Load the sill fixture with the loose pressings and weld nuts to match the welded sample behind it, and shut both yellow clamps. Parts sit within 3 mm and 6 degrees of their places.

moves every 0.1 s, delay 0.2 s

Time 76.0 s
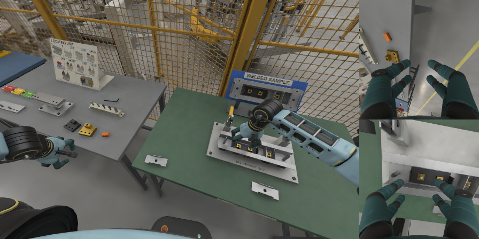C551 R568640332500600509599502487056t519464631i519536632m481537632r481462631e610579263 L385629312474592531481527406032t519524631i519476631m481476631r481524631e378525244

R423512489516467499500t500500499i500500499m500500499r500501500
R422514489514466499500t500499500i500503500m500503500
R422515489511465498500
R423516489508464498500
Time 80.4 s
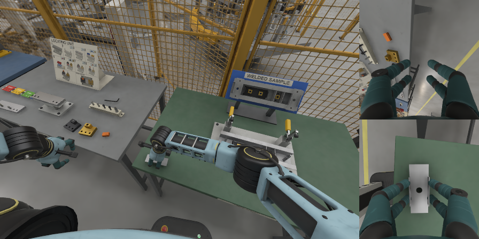C551 R472663322478597506524499597034t519475630i519525631m481525631r481475631e550589283 L386629312474592531481527406032t519524631i519476631m481476631r481524631e379525244

R560478510510532505500t500513496m500478492
R565479511511535506500
R566480512510537507500
R567480512507538508500m500477492
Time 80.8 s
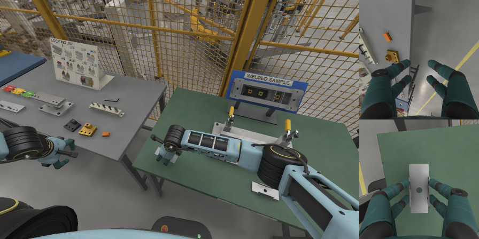C551 R488656325478595522553492585034t519475630i519525631m481525631r481475631e569590282 L386629312474592531481527406032t519524631i519476631m481476631r481524631e378525244

R567481513504539508500
R568481513501540508500
R569480514497540507500
R569480514495540506500
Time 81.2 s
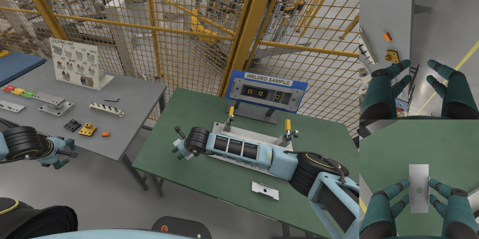C551 R509649330482592536583494556034t519475630i519525631m481525631r481475631e587590276 L385629312474592531481527406032t519524631i519476631m481476631r481524631e378526244

R568480515493539504500
R568480515492539502500
R568480516492539500500
R567482515492538499500
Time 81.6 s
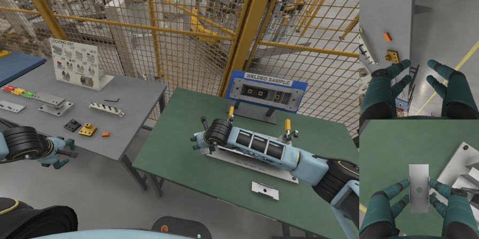C551 R528644334491593536598501521034t519475630i519525631m481525631r481475631e595588272 L385629312474592531481527406032t519524631i519476631m481476631r481524631e378526244

R564485514493535498500
R554493511495529498500
R539504508497520499500
R523510504499512499500
